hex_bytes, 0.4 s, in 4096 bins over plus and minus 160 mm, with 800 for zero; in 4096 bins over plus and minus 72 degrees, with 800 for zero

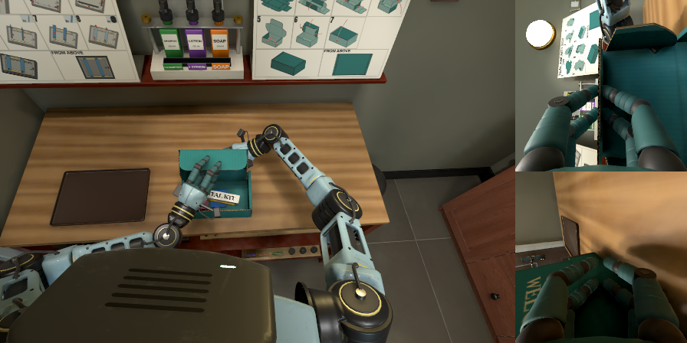R -85 806 447, -83 53 -20, 51 85 12, 6, tips 18 -11 131, 19 11 131, -19 11 131, -19 -12 132. L -86 663 375, 44 -15 89, -1 99 17, 0, tips 19 5 129, 19 -8 131, -19 -7 130, -19 7 130. Base. Camera 1637, 5 88 47, 100 -6 0

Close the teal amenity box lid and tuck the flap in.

8037FF804800800800F3180080080080080080080080080080080080081673A7EE60780B6DDFFF800800800800800800800800800800800800800800800
